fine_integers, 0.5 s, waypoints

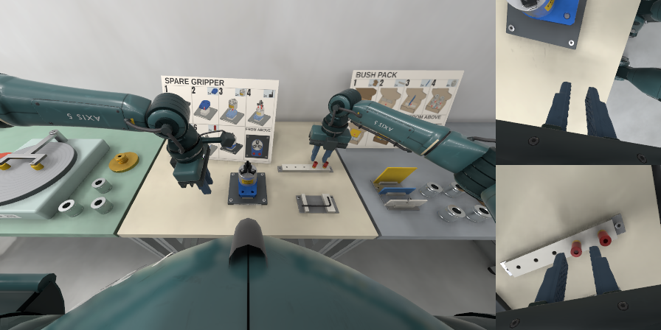R 525 -255 916, 0 0 -100, -18 -98 0, 28. L 360 108 980, 1 -12 -99, -100 0 -1, 20. Base. Head 0 48. Camera 108 0 1341, 67 0 -74, 0 -100 0
52546,-25519,91597,-31243,2836,-20,2843,35998,10796,97984,21621,-21623,1403,1957,0,0,0,16,8383

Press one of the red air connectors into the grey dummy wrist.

52525,-25547,91605,-31228,2832,-43,2843,35945,24016,101438,22179,-22143,-12,1957,5,1,1,30,8379
